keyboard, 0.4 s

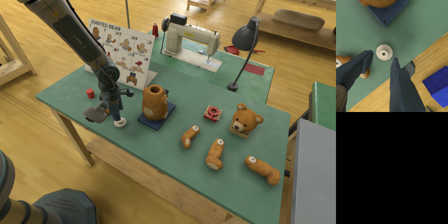R -188 611 489, 0 100 0, 0 0 -100, 46. Base. Camera 1551, 5 75 66, 100 -6 0

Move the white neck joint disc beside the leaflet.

> f3 w4 q1
